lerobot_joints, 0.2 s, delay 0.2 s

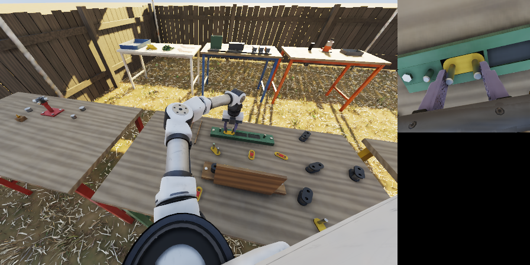R joints 5 97 104 66 78 79 -39, 752 -388 57, 0 -1 -100, -50 -87 1, 48. Torso joints 674. Base. Camera 247 -25 618, 67 -22 -71, -31 -95 0
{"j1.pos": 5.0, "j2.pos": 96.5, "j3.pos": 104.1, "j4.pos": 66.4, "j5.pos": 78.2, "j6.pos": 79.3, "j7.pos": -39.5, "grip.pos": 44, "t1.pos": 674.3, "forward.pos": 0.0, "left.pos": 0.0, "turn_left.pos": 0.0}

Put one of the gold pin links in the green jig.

{"j1.pos": 4.6, "j2.pos": 96.4, "j3.pos": 104.0, "j4.pos": 66.8, "j5.pos": 78.2, "j6.pos": 78.8, "j7.pos": -39.4, "grip.pos": 57, "t1.pos": 674.1, "forward.pos": 0.0, "left.pos": -0.1, "turn_left.pos": 0.0}
